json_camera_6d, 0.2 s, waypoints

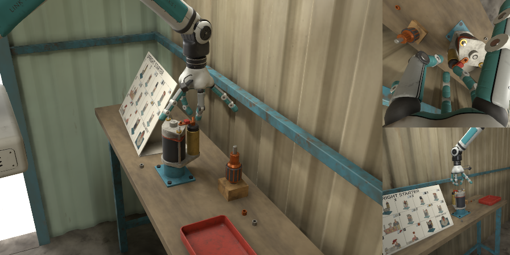R 15 -45 1231, 1 89 45, -26 -43 86, 31, tips 0 -23 147, 113 -37 129, 14 19 146, -14 20 147, -113 -37 129. Camera 757, 0 -89 -45
{"arm": {"position": [0.015, -0.045, 1.231], "rotation": [-0.965, 0.121, -0.231, -0.261, -0.431, 0.864], "gripper": 0.031, "thumb": [0.000, -0.023, 0.147], "index": [0.113, -0.037, 0.129], "middle": [0.014, 0.019, 0.146], "ring": [-0.014, 0.020, 0.147], "little": [-0.113, -0.037, 0.129]}}

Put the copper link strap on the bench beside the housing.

{"arm": {"position": [-0.015, -0.033, 1.282], "rotation": [-0.926, 0.171, -0.336, -0.377, -0.419, 0.826], "gripper": 0.031, "thumb": [0.000, -0.022, 0.147], "index": [0.112, -0.037, 0.130], "middle": [0.013, 0.019, 0.147], "ring": [-0.014, 0.020, 0.147], "little": [-0.113, -0.036, 0.129]}}
